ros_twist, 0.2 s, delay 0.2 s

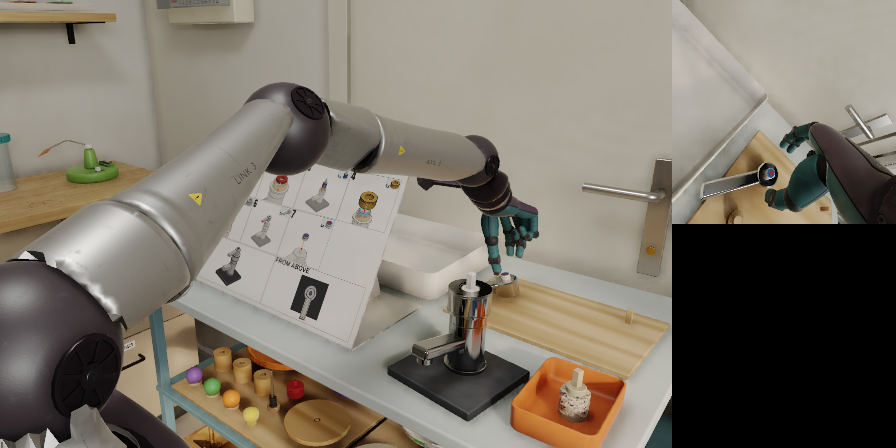R 855 43 78, 10 -14 -99, 99 5 9, 62, tips 15 8 125, 23 86 126, 6 85 126, -10 40 66, -21 39 60. Base. Camera -39 -345 462, 71 62 -32, 66 -75 -1

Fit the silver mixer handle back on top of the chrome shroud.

twist: {linear: {x: -0.002, y: -0.002, z: 0.000}, angular: {x: 0.00, y: 0.00, z: 0.00}}
gripper: {position: 0.062}
thumb: {thumb_x: 0.000, thumb_y: 0.000, thumb_z: 0.000}
index: {index_x: 0.000, index_y: 0.000, index_z: 0.000}
middle: {middle_x: 0.000, middle_y: 0.000, middle_z: 0.000}
ring: {ring_x: 0.000, ring_y: 0.000, ring_z: 0.000}
little: {little_x: 0.000, little_y: 0.000, little_z: 0.000}
cmd_vel: {linear: {x: 0.000, y: 0.000}, angular: {z: 0.00}}
